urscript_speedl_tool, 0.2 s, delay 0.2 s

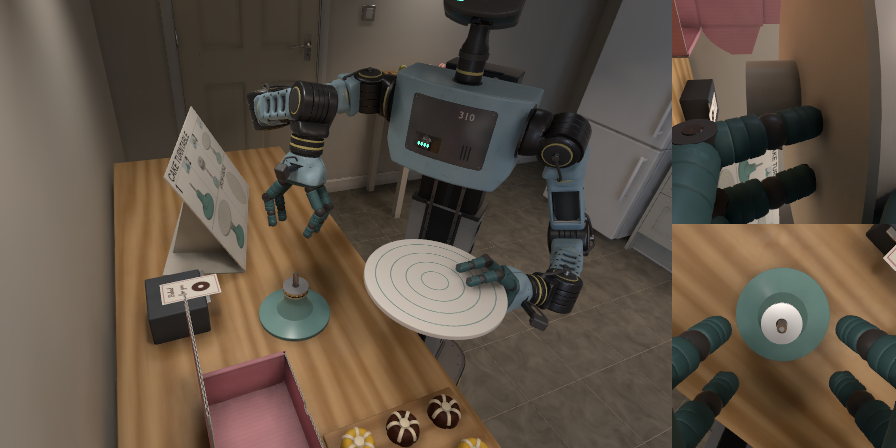R -43 450 654, -10 97 -23, -91 0 41, 56, tips 19 -36 130, 19 36 131, -19 36 131, -19 -36 131. L 257 493 543, -96 -16 -23, 15 -99 4, 6, tips 19 33 131, 19 11 113, -19 11 113, -19 32 131. Base. Camera 696, 4 56 82, 100 -8 0

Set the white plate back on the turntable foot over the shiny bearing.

speedl(in_tool([0.008, 0.002, -0.029, -0.01, 0.07, -0.04]), a=5) # right
rq_move(126) # right
set_thumb([0.000, 0.000, 0.000]) # right
set_index([0.000, 0.000, 0.000]) # right
set_middle([0.000, 0.000, 0.000]) # right
set_ring([0.000, 0.000, 0.000]) # right
speedl(in_tool([-0.142, -0.053, 0.174, 0.02, -0.17, -0.04]), a=5) # left
rq_move(255) # left
set_thumb([0.000, 0.000, 0.000]) # left
set_index([0.000, 0.000, 0.000]) # left
set_middle([0.000, 0.000, 0.000]) # left
set_ring([0.000, 0.000, 0.000]) # left
set_base([0.000, 0.000, 0.00])
